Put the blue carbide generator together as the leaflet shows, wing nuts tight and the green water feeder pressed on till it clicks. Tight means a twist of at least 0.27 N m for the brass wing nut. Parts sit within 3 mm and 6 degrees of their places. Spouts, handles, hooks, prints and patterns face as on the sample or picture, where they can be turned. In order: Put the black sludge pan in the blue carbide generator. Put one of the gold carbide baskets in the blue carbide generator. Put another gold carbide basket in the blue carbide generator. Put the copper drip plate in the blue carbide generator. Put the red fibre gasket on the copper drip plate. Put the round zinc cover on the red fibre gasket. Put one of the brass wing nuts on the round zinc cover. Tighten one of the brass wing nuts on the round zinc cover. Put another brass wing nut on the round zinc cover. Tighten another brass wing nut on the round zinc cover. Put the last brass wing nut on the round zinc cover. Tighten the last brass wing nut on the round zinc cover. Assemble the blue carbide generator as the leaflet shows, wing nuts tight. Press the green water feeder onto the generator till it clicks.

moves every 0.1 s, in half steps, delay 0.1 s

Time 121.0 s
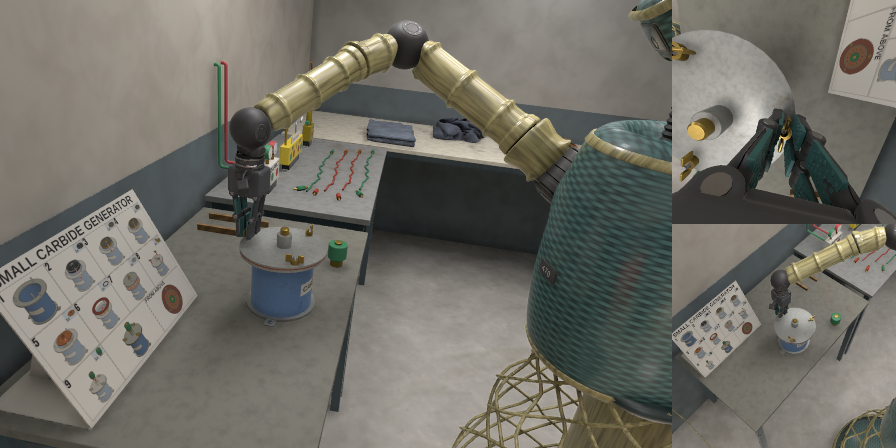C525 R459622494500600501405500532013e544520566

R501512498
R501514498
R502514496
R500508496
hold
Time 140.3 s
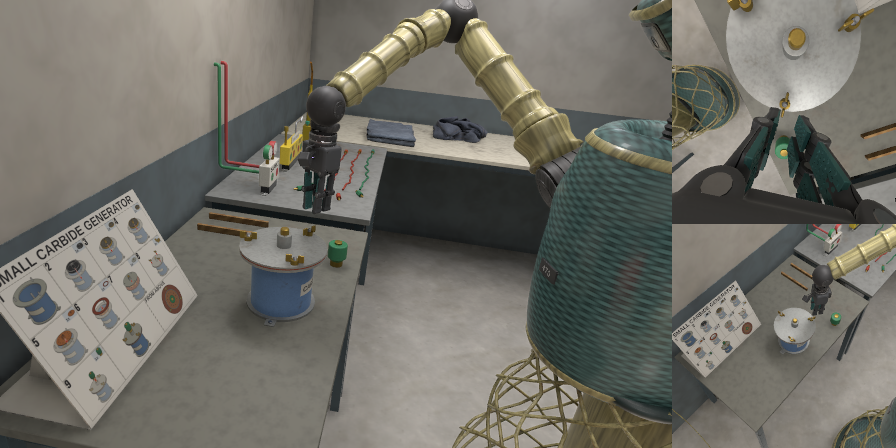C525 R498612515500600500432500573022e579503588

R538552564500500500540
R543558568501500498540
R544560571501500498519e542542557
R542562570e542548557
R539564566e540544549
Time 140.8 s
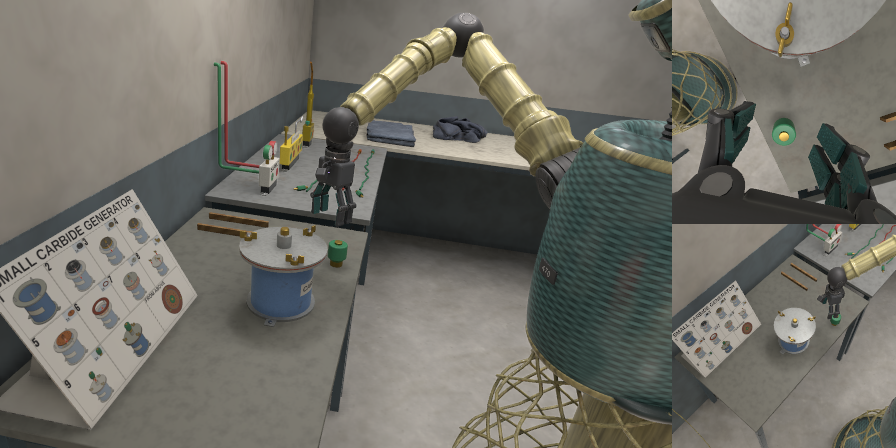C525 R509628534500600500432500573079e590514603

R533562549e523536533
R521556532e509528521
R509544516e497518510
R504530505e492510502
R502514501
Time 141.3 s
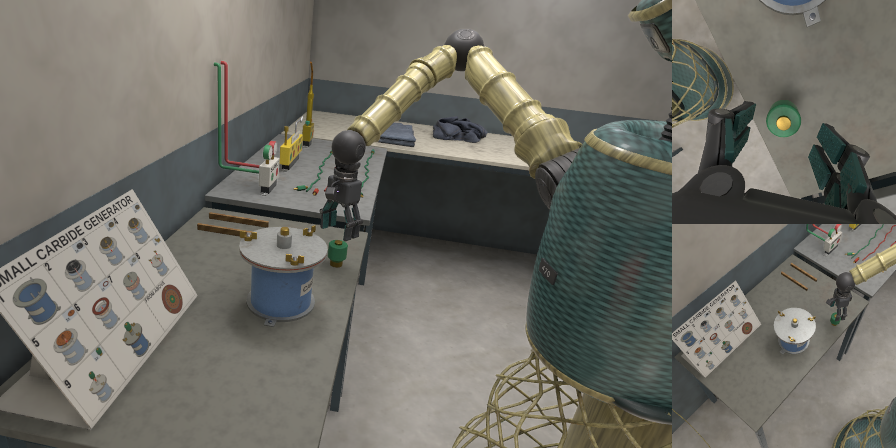C525 R514642542501600500432500573079e592522609

hold
hold
R501510498
R502524496
R501540498
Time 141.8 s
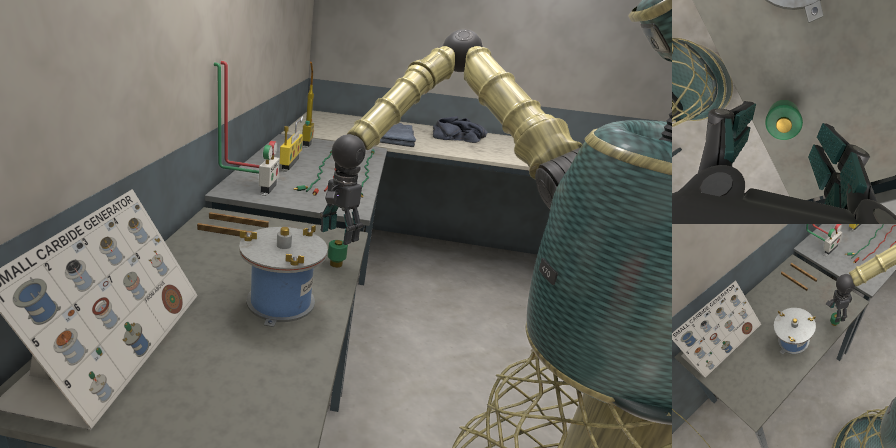C525 R515645542501600500432500573079e590522608

R501548498e474516497
R501546498499500502500e478520499
R500538500e482516499
R500528500e484510496
R501518498e490504497
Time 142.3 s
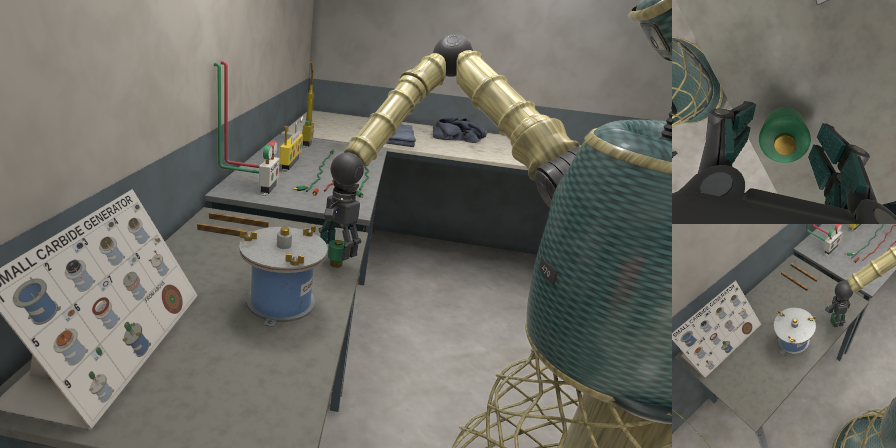C525 R515657542500600500432500573079e584526608

R501508498e496506500
hold
hold
R500500500500500500460
R500500500500500500460
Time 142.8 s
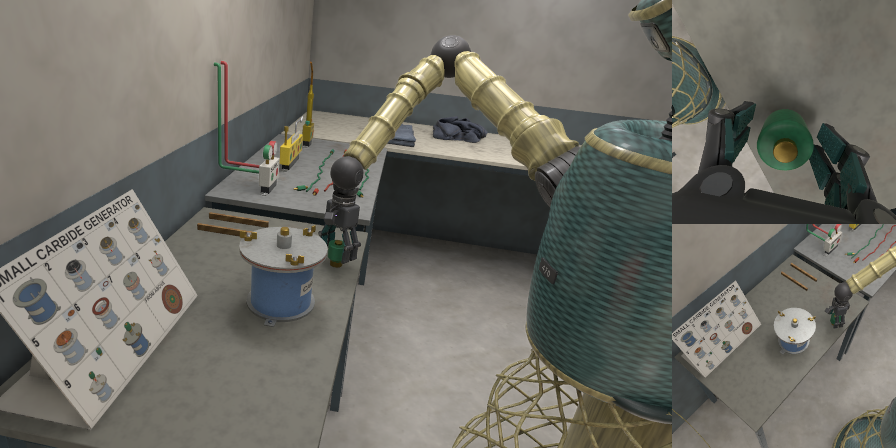C525 R515658542500600500432500573076e584526608

R501498498500500500460
R501498498500500500460
R501500498500500500490
R498498499500500500490
R500498500500500500490
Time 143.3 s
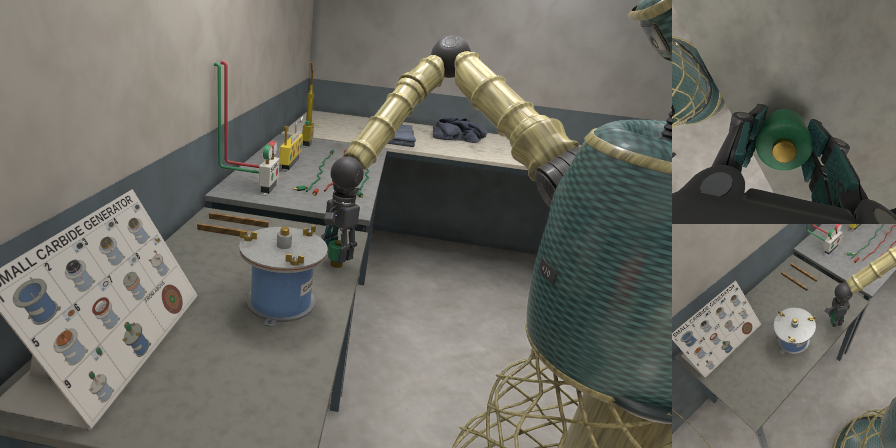C525 R515658542500600500432500573052e584526608

hold
hold
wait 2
R499486497
R499468497
R501446498e526484503
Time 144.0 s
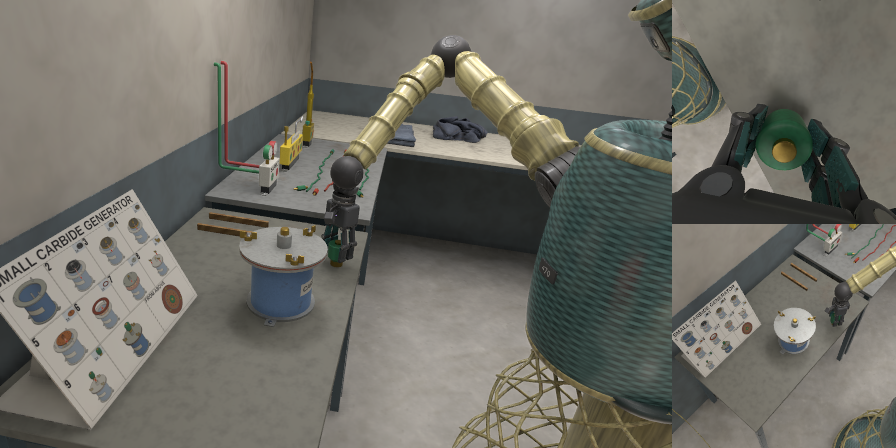C525 R514655542500600500432500573052e586525608

R500428496e534480505
R495412488e532472499
R488404480e524468493
R480402469e510460481
R473406461e494456469
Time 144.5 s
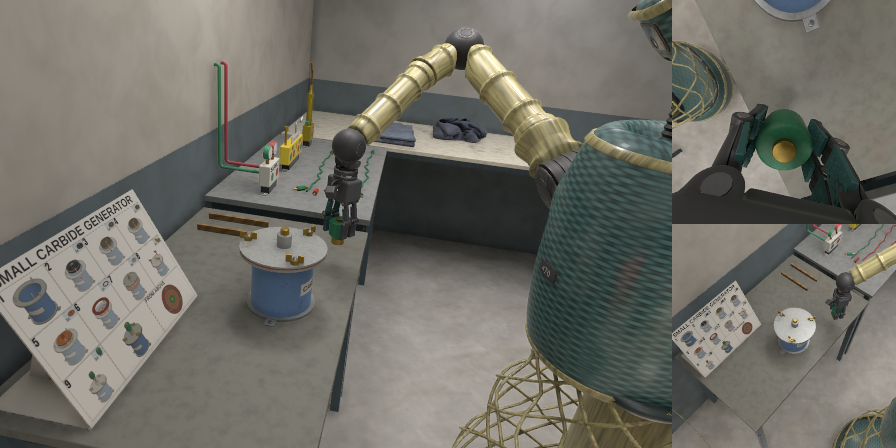C525 R512631538500600500432500573052e593517607

R465416447e479454459
R458426439e465456452
R452438429e453458443
R448448424e446462439
R445458421e442468435
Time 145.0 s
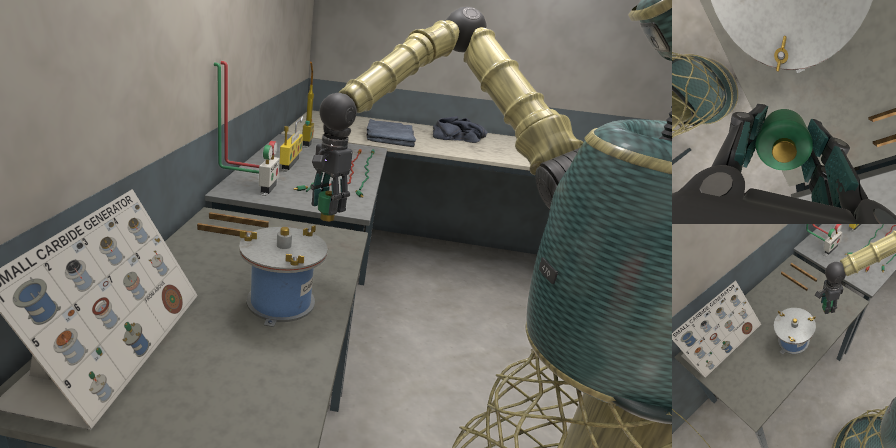C525 R500612521500600500432500573052e583504592

R444464418e441474432
R444468418e441478432
R446468419e444482431
R450472428e452486438
R456478438e459492446
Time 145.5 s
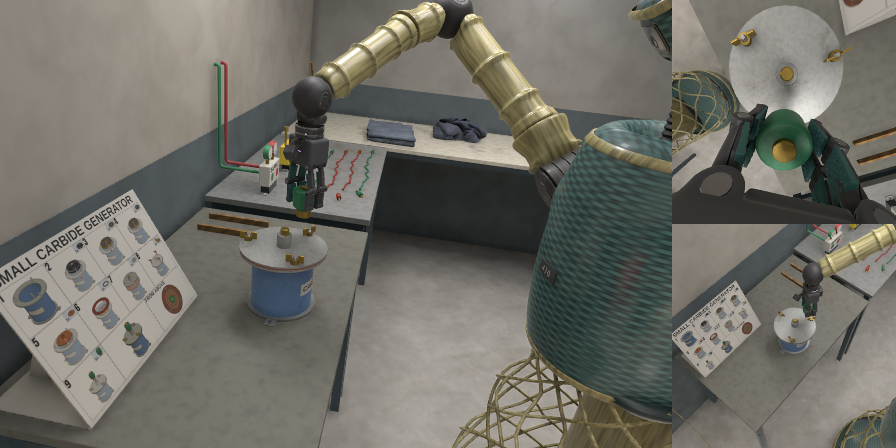C525 R487604501501600500432500573052e567498573

R468490453e467496460
R479504468e476502473
R489514483e483506486
R496520495e488506496
R500514500e494504499
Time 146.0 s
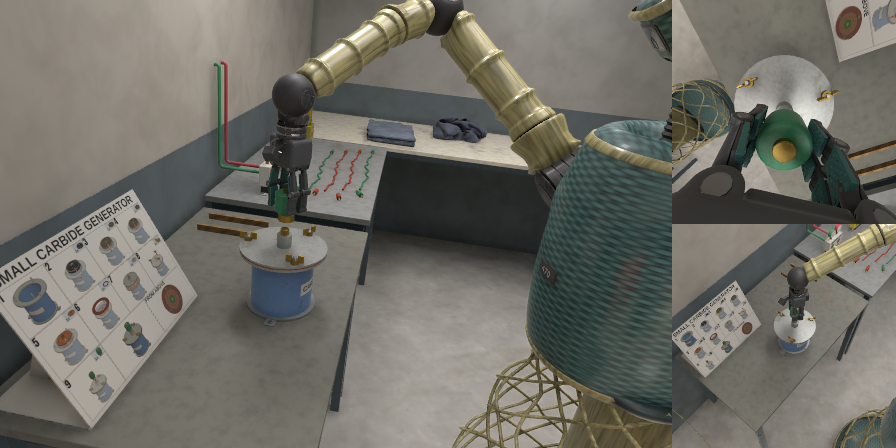C525 R480604491500600500432500573052e561498566

Re498502499
hold
hold
R500506500
R500514500
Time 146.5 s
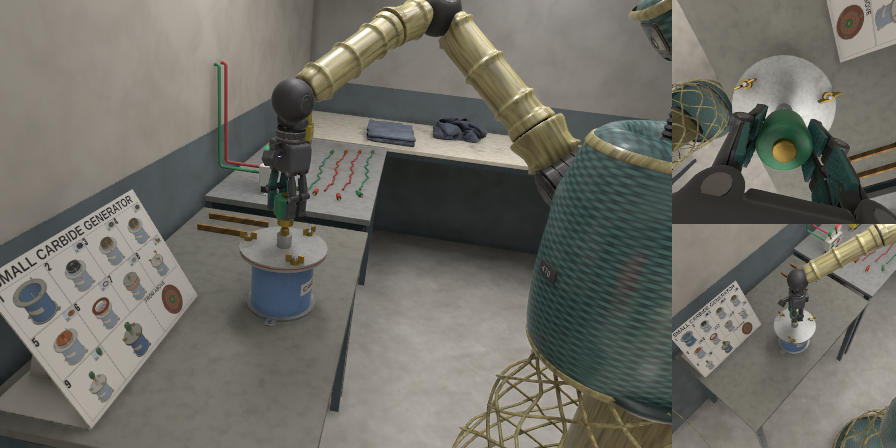C525 R480606491500600500432500573052e560499565

R500518500
R501518498
R501516498
R501514498
hold
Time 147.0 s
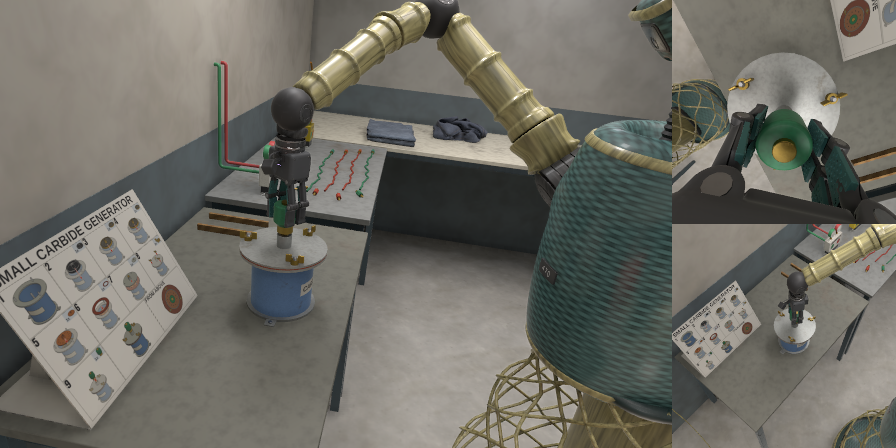C525 R480611491500600500432500573052e559500565

hold
R500500500
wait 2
R501506498
R501514498e493508501
R500522500e490512502
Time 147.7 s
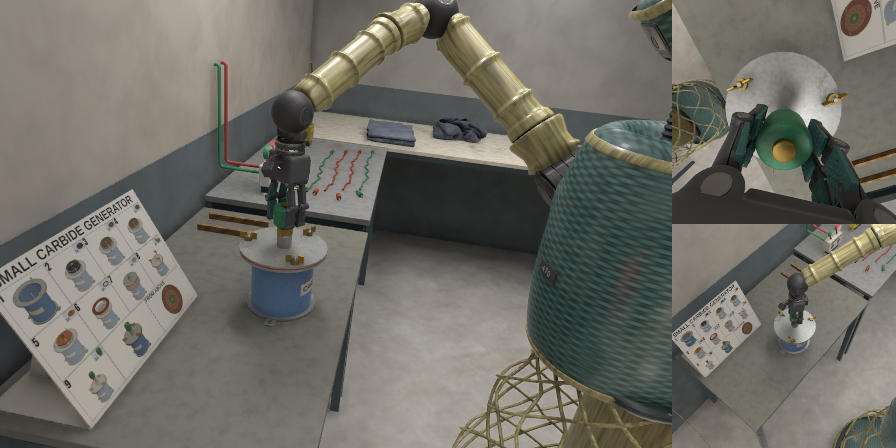C525 R480611491499600500432500573052e558500565

R500530500e488512501
R500538500e488512498
R500544500e486514497
R500546500e487516500
hold
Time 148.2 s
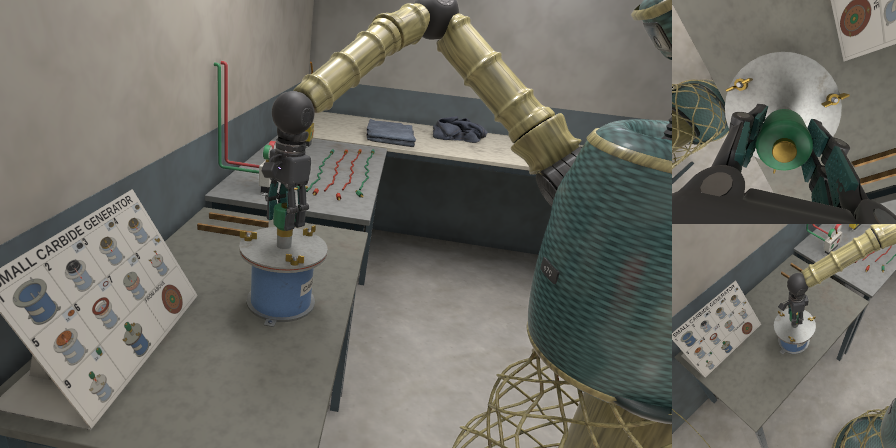C525 R480611491499600500432499573052e558501565

hold
R500524500
R500506500
R502498501
R500494500
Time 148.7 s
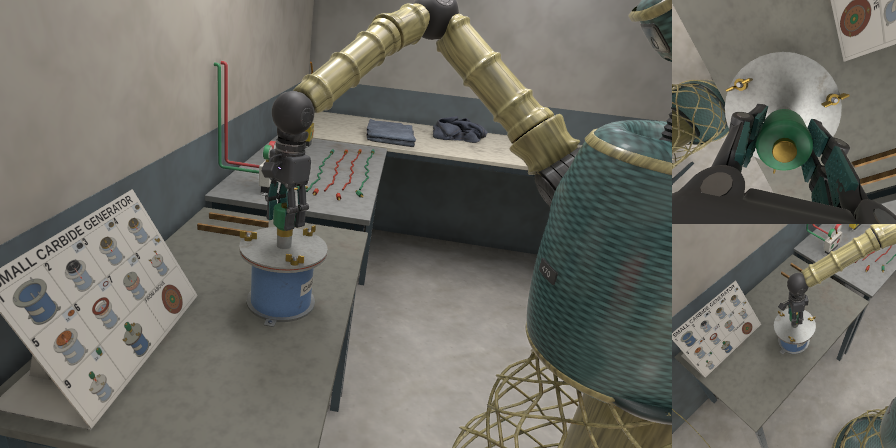C525 R480611491499600500432500573052e559500565

R501492498
hold
hold
R501494498
R500496500501500498525
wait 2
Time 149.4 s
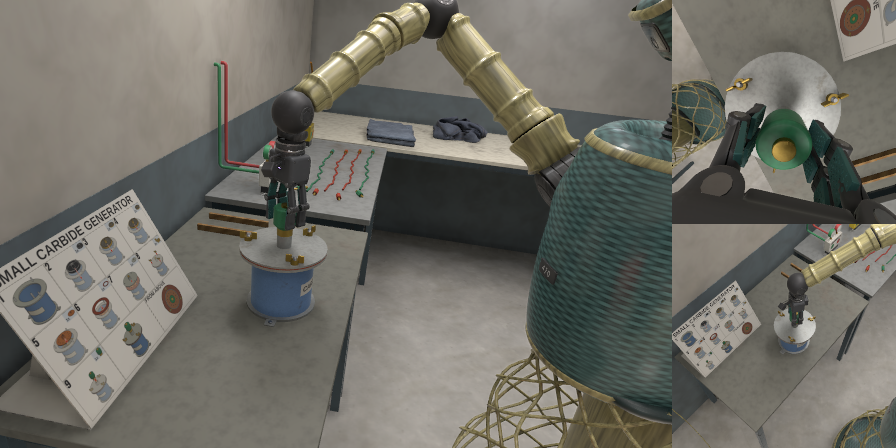C525 R480611491500600500432500573076e559500565

hold
hold
R501490498
R501476498e508496506
R501458498e514492508
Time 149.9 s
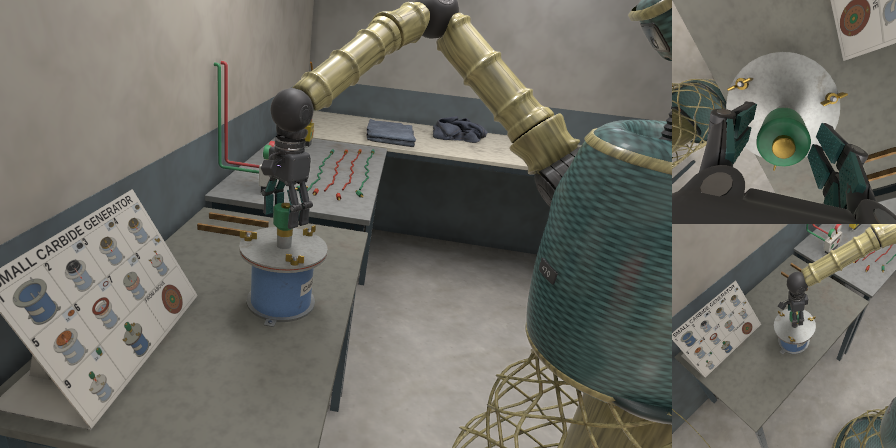C525 R480608491500600500432500573077e559499565

R503444499e520486504
R503432499e525480504
R501424498e526478503
R498428499e522480501
R500442500e518484501
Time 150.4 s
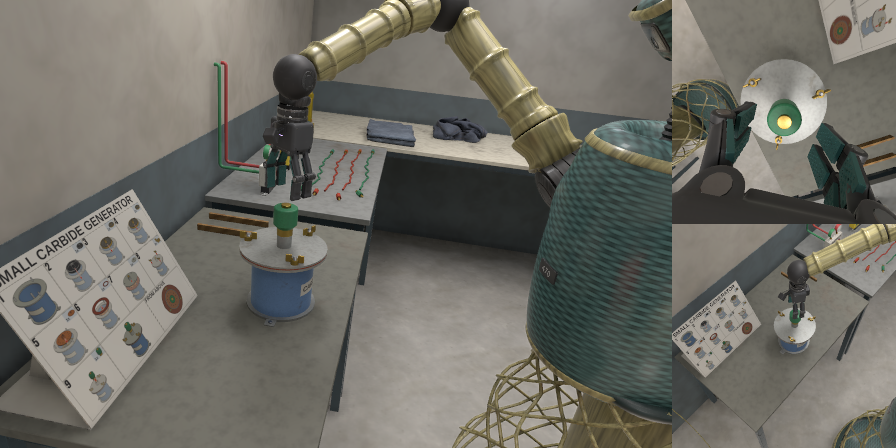C525 R480590491500600500432500573077e566494566

R500458500e512488499
R500474500
R501488498
hold
hold
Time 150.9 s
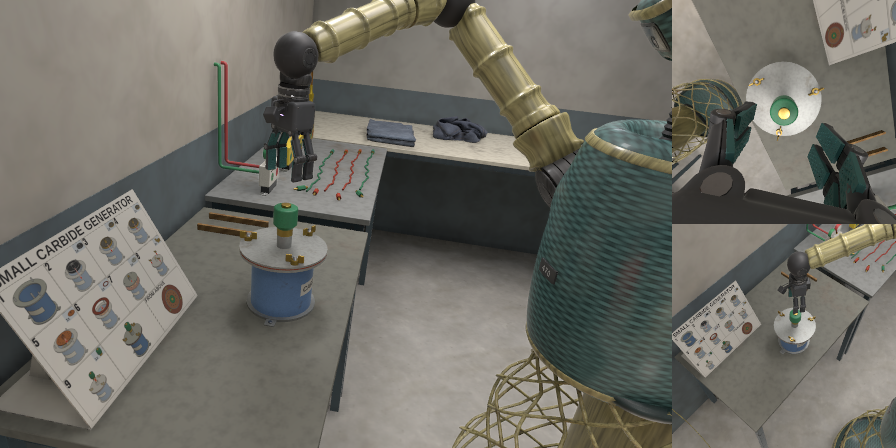C525 R480584491500600500432500573077e568492566

hold
hold
hold
hold
hold
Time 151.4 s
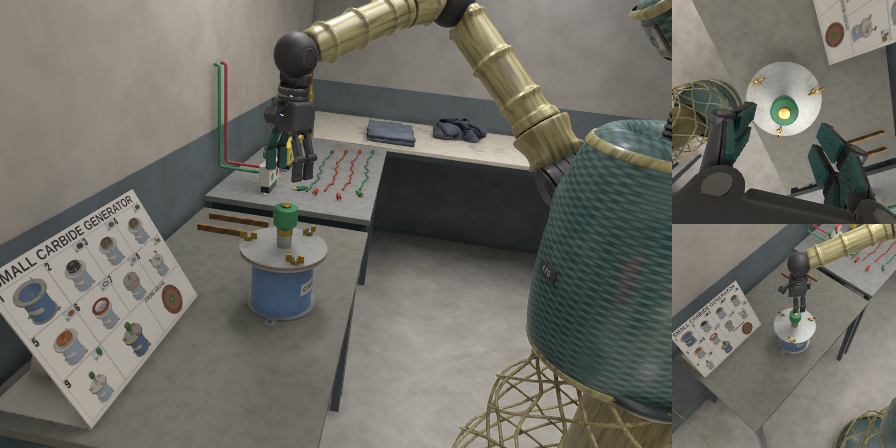C525 R480584491500600500432500573077e568492566

hold
hold
hold
hold
hold
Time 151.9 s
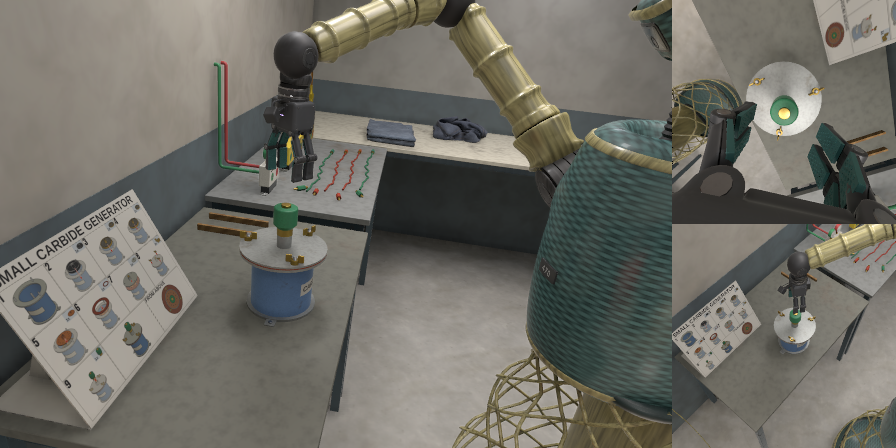C525 R480584491500600500432500573077e568492566

done
